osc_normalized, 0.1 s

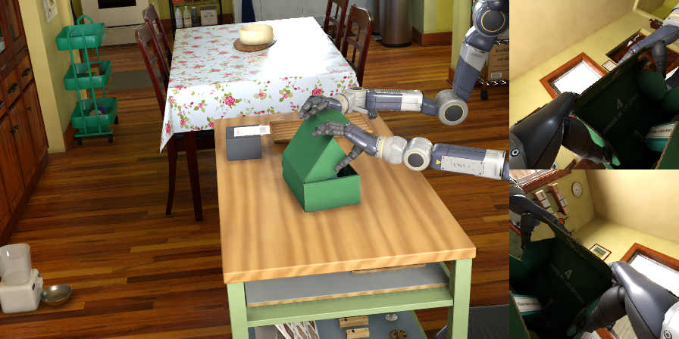R 634 -68 160, 67 53 -52, 26 49 83, 92, tips 15 -5 125, 23 103 125, 7 101 126, -10 40 67, -21 39 60. L 600 107 158, 82 -24 -51, -42 35 -84, 93, tips 16 6 125, 21 -103 125, 4 -102 125, -13 -102 122, -28 -101 104. Base. Camera 778 1797 866, 1 -91 -40, -100 2 -7

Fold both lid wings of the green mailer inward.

[-0.005, -0.002, -0.004, 0.000, 0.000, 0.000, -0.83, 0.000, 0.000, 0.000, 0.000, 0.000, 0.000, 0.000, 0.000, 0.000, 0.000, 0.000, 0.000, 0.000, 0.000, 0.000, -0.005, -0.001, -0.002, 0.003, -0.003, 0.002, -0.83, 0.000, 0.000, 0.000, 0.000, 0.000, 0.000, 0.000, 0.000, 0.000, 0.000, 0.000, 0.000, 0.000, 0.000, 0.000, 0.000, 0.000, 0.000]
